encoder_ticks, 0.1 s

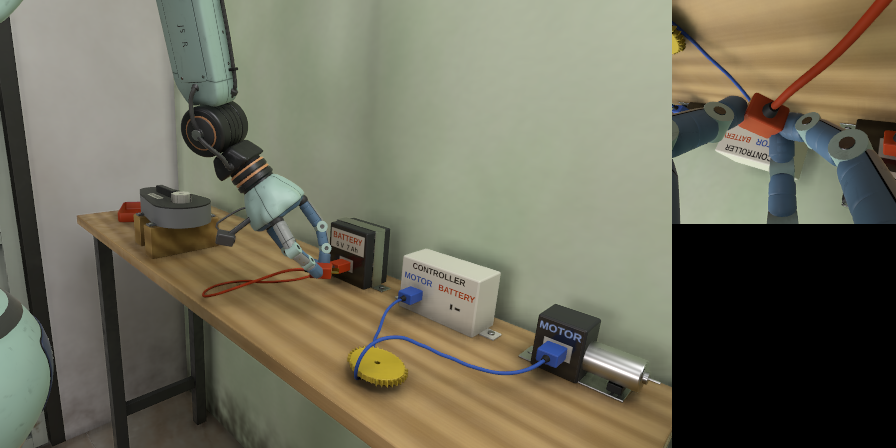R joints 1 28 133 68 -33 -108, 420 -138 92, 36 -52 -78, 81 58 -1, 15, tips 0 -35 146, 5 1 147, -5 1 147. Torso joints 286. Base. Camera -72 -582 335, 74 62 -26, 65 -76 5
2064,2362,3566,2819,1671,819,15,0,-35,146,5,1,147,-5,1,147,286,0,0,2048

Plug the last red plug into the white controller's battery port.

2151,2358,3569,2598,1707,869,26,0,-19,140,-20,-11,129,20,-11,129,286,0,0,2048
